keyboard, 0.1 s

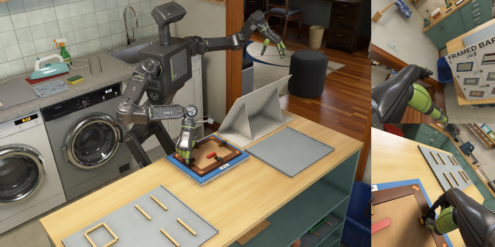R -43 999 1378, -1 100 0, -28 0 -96, 10, tips 16 30 124, 15 65 125, 7 45 63, -10 43 56, -22 42 51. L 445 730 1967, 0 100 0, -85 0 52, 96, tips 15 12 123, 21 -106 124, 4 -106 125, -13 -107 122, -28 -104 102. Base. Camera 1061, -3 50 86, 100 6 0

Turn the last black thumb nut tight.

R> s1 q11 z2 thumb 0 -1 0
